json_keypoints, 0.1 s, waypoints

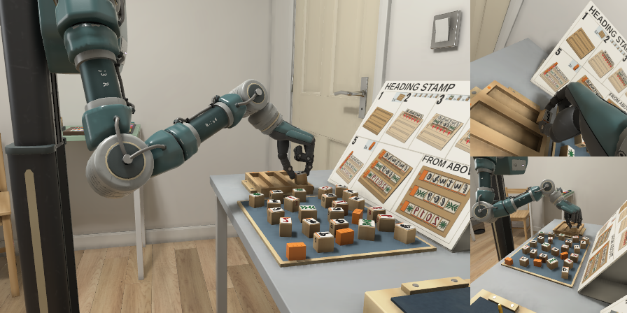R 512 -121 50, 17 1 -99, 99 1 17, 10, tips 16 30 124, 16 65 125, 6 45 63, -10 42 56, -22 41 51. Base. Camera 196 -936 263, 19 96 -20, 98 -19 0
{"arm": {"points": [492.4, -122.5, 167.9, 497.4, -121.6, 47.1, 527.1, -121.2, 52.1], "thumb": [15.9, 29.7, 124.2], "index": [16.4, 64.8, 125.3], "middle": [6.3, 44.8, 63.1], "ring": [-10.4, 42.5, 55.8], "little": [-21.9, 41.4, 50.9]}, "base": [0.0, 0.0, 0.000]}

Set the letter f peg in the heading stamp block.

{"arm": {"points": [495.7, -124.1, 164.7, 500.3, -122.0, 44.4, 520.1, -121.9, 46.8], "thumb": [18.2, 49.8, 118.0], "index": [18.6, 45.0, 118.2], "middle": [6.3, 44.9, 63.1], "ring": [-10.6, 42.8, 55.3], "little": [-21.5, 41.3, 50.9]}, "base": [-0.1, 0.0, 0.000]}
